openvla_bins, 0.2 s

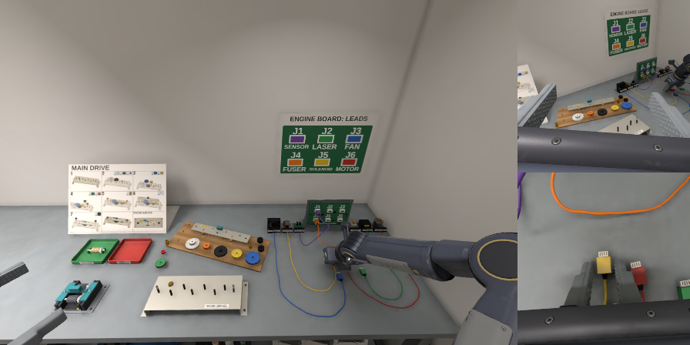R 276 323 778, 2 52 85, 100 2 -3, 26. L -333 180 314, 50 -36 79, 85 39 -36, 110. Base. Camera 682, 0 -87 -49

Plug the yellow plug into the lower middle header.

128 130 130 128 128 128 59 128 128 128 128 128 128 255 128 128 128
